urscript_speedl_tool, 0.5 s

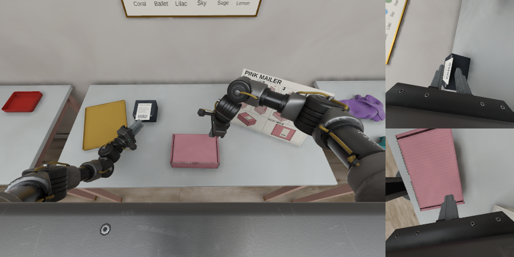R 88 684 379, -20 98 0, 0 0 100, 0. L -278 745 476, 50 12 86, 0 99 -14, 26. Base. Head 0 59. Camera 830, 0 86 52, 100 0 0

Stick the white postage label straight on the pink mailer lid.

speedl(in_tool([0.000, 0.000, 0.000, 0.00, 0.00, 0.00]), a=5) # right
rq_move(254) # right
speedl(in_tool([-0.030, 0.002, 0.051, 0.00, 0.00, 0.00]), a=5) # left
rq_move(254) # left
set_base([0.000, 0.000, 0.000])
set_head([0.00, 0.00])
